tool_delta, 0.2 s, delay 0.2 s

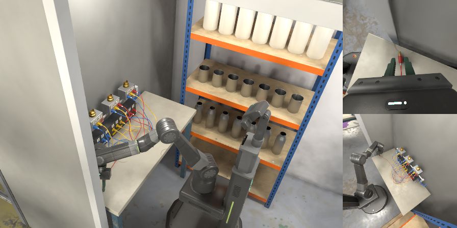R -321 1402 972, -1 93 -37, -100 0 2, 24. Base. Camera 2256, 3 66 75, 100 -4 0

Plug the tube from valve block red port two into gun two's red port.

R487501531
